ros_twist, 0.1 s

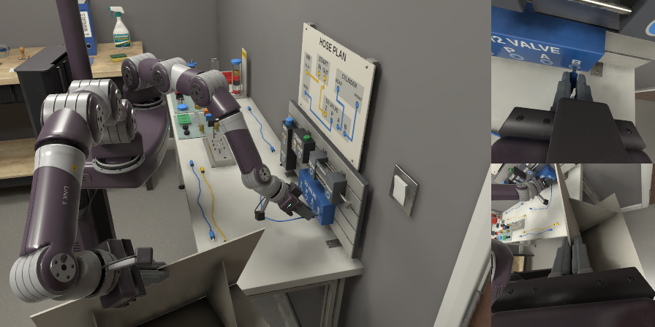R 224 -588 309, 49 61 -62, 36 -79 -49, 7. L 575 -127 80, 71 15 -69, 21 -98 1, 13. Base. Camera 367 -1121 847, 2 86 -51, 100 -2 0

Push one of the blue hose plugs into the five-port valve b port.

right_twist: {linear: {x: -0.003, y: 0.000, z: 0.001}, angular: {x: 0.00, y: 0.00, z: 0.00}}
right_gripper: {position: 0.000}
left_twist: {linear: {x: 0.028, y: 0.005, z: 0.003}, angular: {x: 0.02, y: -0.02, z: 0.01}}
left_gripper: {position: 0.000}
cmd_vel: {linear: {x: 0.000, y: 0.000}, angular: {z: 0.00}}
